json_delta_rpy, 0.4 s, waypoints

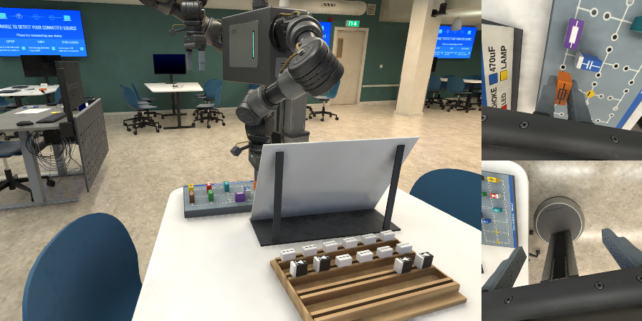R 300 -99 455, 0 0 -100, 0 -100 0, 110. L 281 333 81, 0 0 -100, -35 -94 0, 16. Base. Camera 817 1072 479, -50 -80 -32, -85 53 0

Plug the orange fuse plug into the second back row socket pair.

{"right": {"position": {"x": 0.3, "y": 0.3, "z": 0.0}}, "left": {"position": {"x": 0.6, "y": 0.1, "z": -37.0}, "rotation": {"roll": -0.1, "pitch": -0.1, "yaw": 0.0}, "grip": 0.00}}
